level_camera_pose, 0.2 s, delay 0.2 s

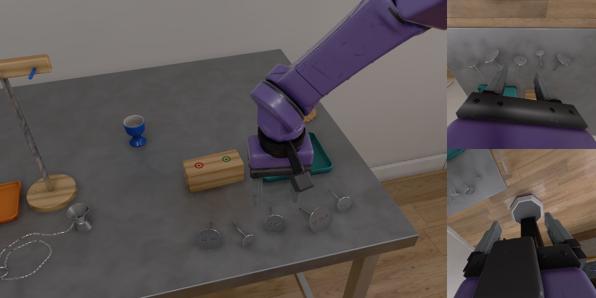R 416 327 464, 0 100 0, 100 0 3, 94. L 73 530 502, 0 100 9, -100 0 -5, 56. Camera 639, -2 65 76, 100 3 0
R604582366500600500600500503094 L518632376500600509400500495056

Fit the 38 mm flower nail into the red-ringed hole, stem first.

L519641376499599510400500495056
